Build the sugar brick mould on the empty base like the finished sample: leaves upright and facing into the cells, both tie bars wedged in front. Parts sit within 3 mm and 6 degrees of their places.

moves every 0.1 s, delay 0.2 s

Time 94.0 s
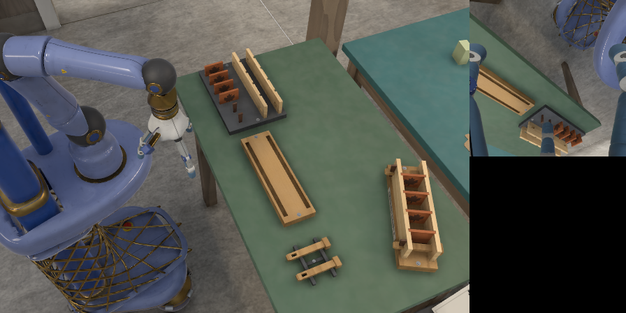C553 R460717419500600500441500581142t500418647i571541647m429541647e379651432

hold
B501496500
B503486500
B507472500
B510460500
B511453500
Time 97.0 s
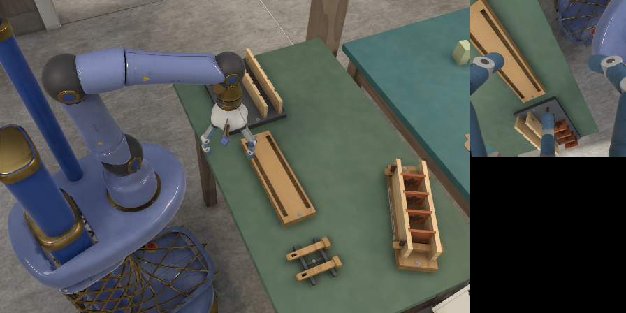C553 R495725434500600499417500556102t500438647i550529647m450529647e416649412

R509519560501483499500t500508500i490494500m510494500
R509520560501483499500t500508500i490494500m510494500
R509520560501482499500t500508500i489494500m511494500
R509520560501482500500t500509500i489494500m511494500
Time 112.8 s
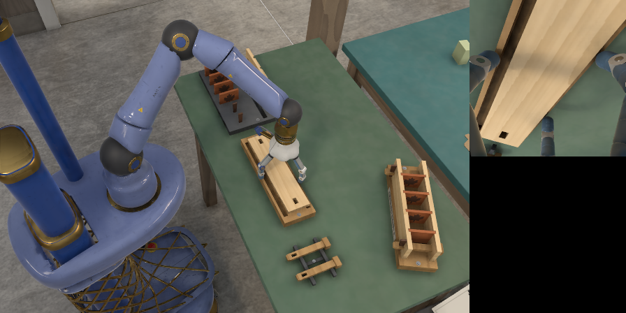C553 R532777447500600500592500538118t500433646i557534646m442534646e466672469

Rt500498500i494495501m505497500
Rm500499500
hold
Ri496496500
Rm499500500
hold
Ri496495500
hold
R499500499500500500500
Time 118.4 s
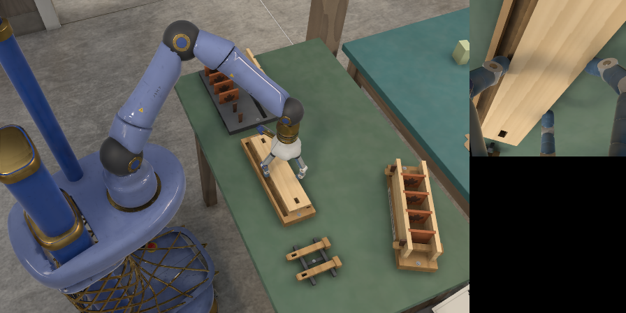C553 R533776447501600499593500538092t500444647i546528647m455526646e467673469

Rt500522497i484485497m517485496
Rt500523497i489485497m511484497
Rt500521497i491484497m508483497
Ri493483497
R499492498m507482498
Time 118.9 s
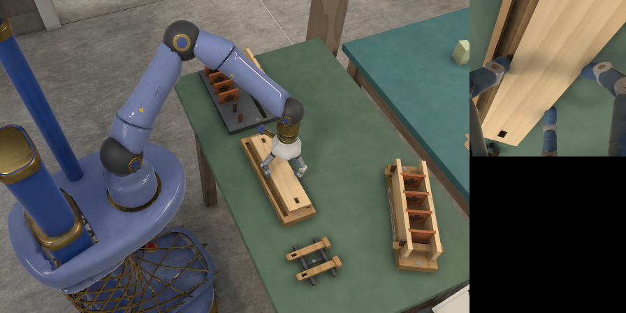C553 R534776447500600500593500538081t500446647i539527647m464525646e467673469

R499483495i494483498m506482498
R498480480i496484498m505483498
R496484460
R495492445t500522498i497485498m504483497
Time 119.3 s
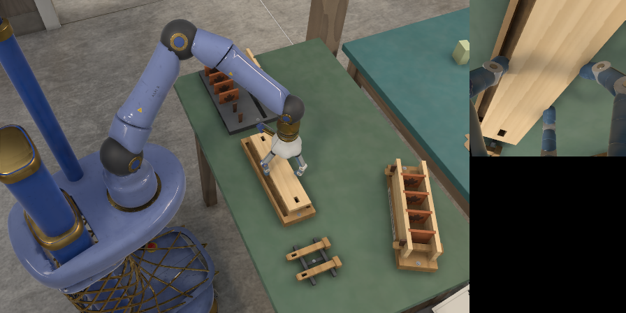C553 R533772446500600500592500538081t500444646i539525646m464523646e466671468

R494499438500500500500e513496476
R494503437i498484498m503483498e516500476
R493503436e517501473
R493503436e518502471
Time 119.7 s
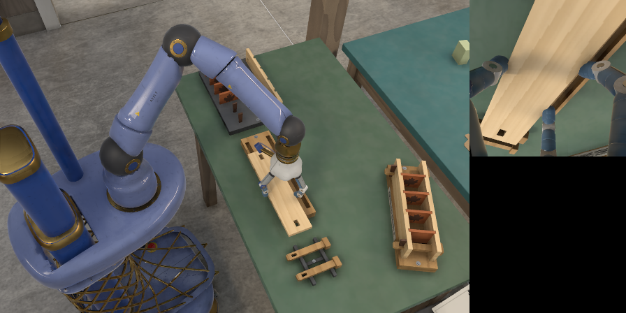C553 R531770423501600500592499538081t500443646i539524646m464523646e468667459

R493503436500500499500e518504469
R493503436
R493502436
R494503436
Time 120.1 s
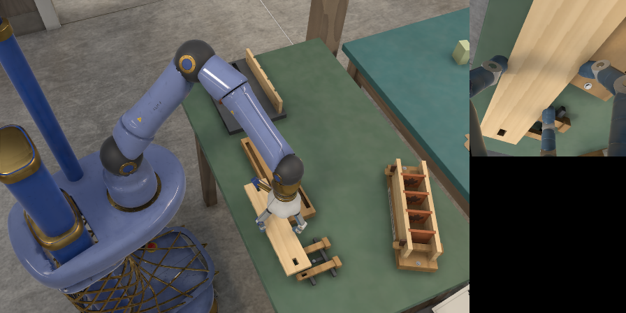C553 R528772396501600501592498538081t500443646i540523646m464522646e476668446

R494503437
R494503441499500499500e515514465
R494503446
R496506460
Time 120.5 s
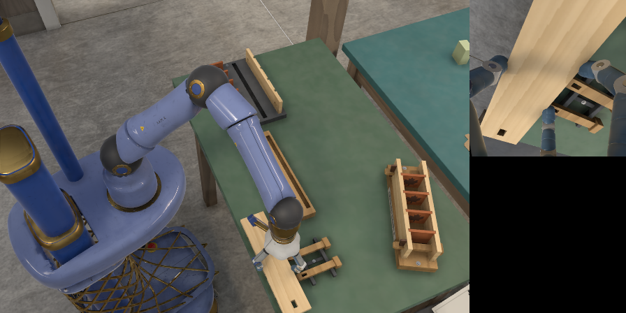C553 R525773369501600501592498538081t500443646i540523646m464522646e483673430

R497509475
R499507489
hold
hold
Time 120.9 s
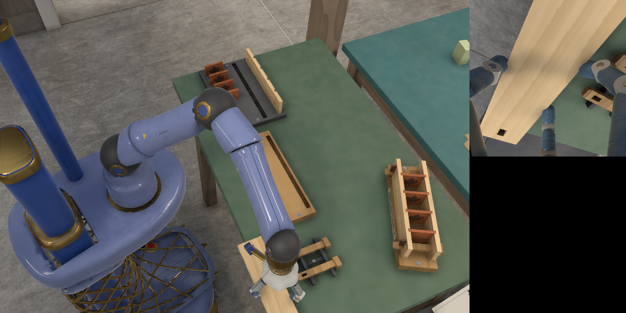C553 R524776354502600501592498538081t500443646i540523646m464522646e487678418

hold
hold
R501505501
R502510502499500501500
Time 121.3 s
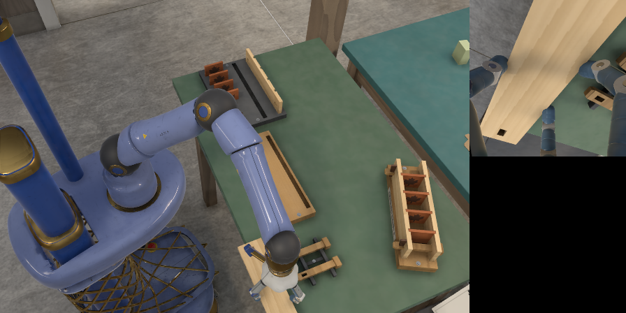C553 R524777354502600501592498538081t500443646i540523646m464522646e487679417

R503513502498501501500
R503511502
R501506502
R500502501
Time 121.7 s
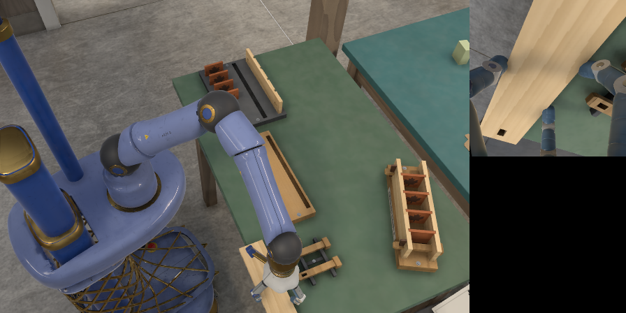C553 R525781354501600499593499538081t500443646i540523646m464522646e489680418

hold
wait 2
R500500500
R500503500
R500505500
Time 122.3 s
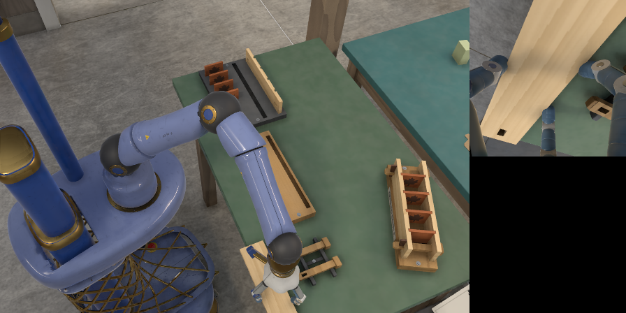C553 R525782354502600499593499538081t500443646i540523646m464522646e490681418

hold
R500499500
hold
hold
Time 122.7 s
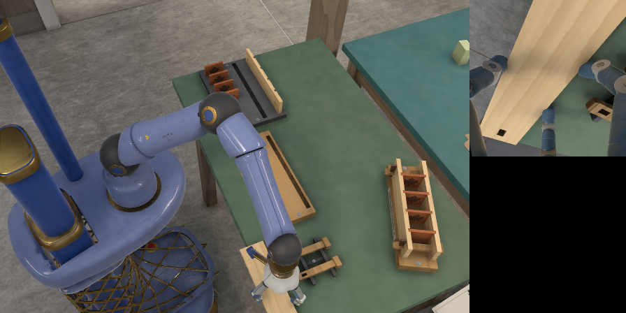C553 R525783354502600499593499538081t500443646i539523646m464522646e490681418

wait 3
Rt500513500i497494500m503493499
Rt500501500i500499500m500499500
Rt500499500i501500500m499500500
R500500500t500499500i502500500m498500500
Rt500499500i503501500m497501500
Rt500498500i503501500m497501500
Rt500493500i512506500m488505500
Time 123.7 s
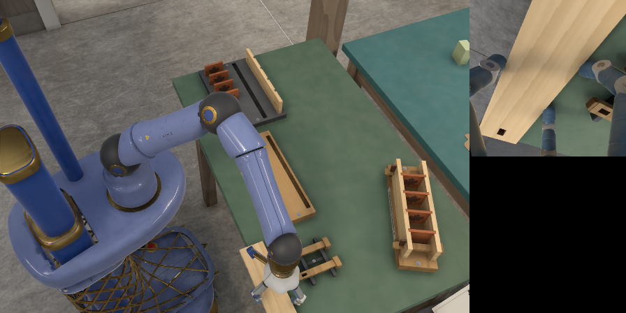C553 R525783354502600499593499538084t500440646i540524646m463523646e490681418

Rt500487500i519510500m481509500
Rt500488500i523512499m481509500
Rt500494500i519511498m488506500
Rt500501500i507504499
